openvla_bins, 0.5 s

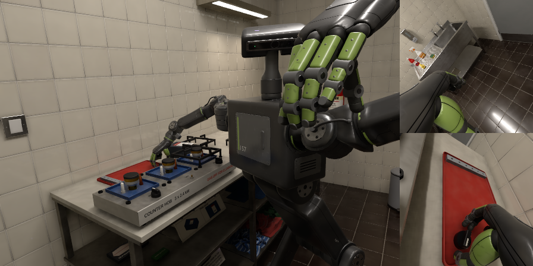R -212 178 1461, 7 97 22, -93 14 -35, 48, tips 15 15 124, 24 78 125, 7 78 125, -10 40 66, -21 39 60. L 149 -29 313, 6 98 21, 88 -15 44, 96, tips 15 12 123, 21 -106 124, 4 -106 125, -13 -107 122, -28 -104 102. Base. Camera 1350, -6 -98 -21

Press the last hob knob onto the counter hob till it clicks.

128 128 128 128 128 128 85 128 134 128 127 120 128 128 121 128 128 128 128 128 128 128 128 128 128 128 128 128 255 128 128 128 128 128 128 128 128 128 128 128 128 128 128 128 128 128 128
